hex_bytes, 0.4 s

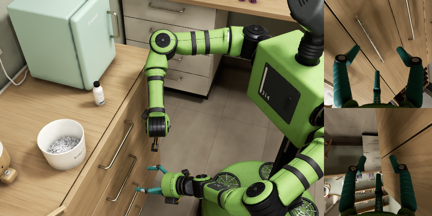R -22 1001 908, 0 66 76, -91 32 -27, 63. L -66 1084 673, -81 46 35, 44 89 -16, 91. Camera 1740, -1 72 69, 100 1 0

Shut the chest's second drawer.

done
